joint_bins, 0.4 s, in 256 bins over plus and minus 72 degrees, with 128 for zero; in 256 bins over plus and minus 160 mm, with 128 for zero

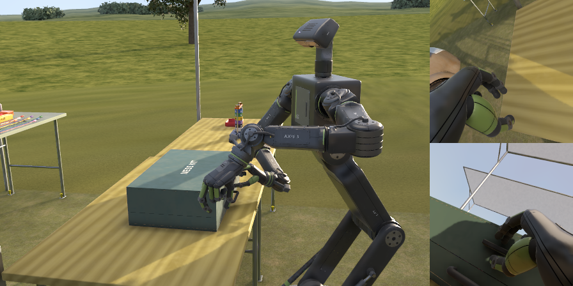R joints 33 32 -111 106 -89 -94 113, 353 -39 101, 93 24 -28, 27 7 96, 28, tips 16 25 125, 24 68 125, 7 67 125, -10 42 63, -22 40 57. L joints 58 80 -60 105 60 -61 43, 489 438 193, 0 0 -100, -98 -22 0, 39, tips 15 -20 124, 23 -74 125, 6 -74 125, -10 -40 66, -21 -39 60. Torso joints 447. Base. Camera 643 1587 668, -13 -96 -24, -99 13 -2

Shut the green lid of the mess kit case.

126 127 128 129 126 127 126 76 128 128 128 128 128 128 128 130 129 128 127 130 128 127 130 128 128 128 128 128 128 128 105 128 128 128 128 128 128 128 128 128 128 128 128 128 128 128 128 128 128 128
